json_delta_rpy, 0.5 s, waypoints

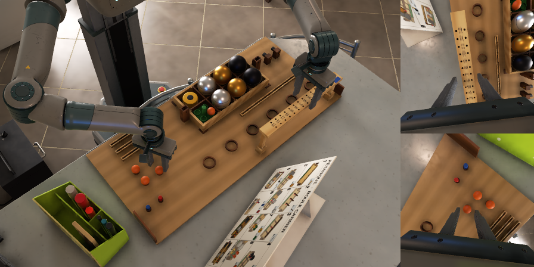R 629 -296 968, 0 -1 -100, -89 -45 1, 44. L 799 212 1063, 0 0 -100, -100 1 0, 62. Base. Camera 1197 -598 2181, -40 34 -85, 65 76 0

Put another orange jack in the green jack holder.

{"right": {"position": {"x": 0.5, "y": 0.6, "z": -34.3}}, "left": {"position": {"x": 0.1, "y": 0.0, "z": -0.1}}}
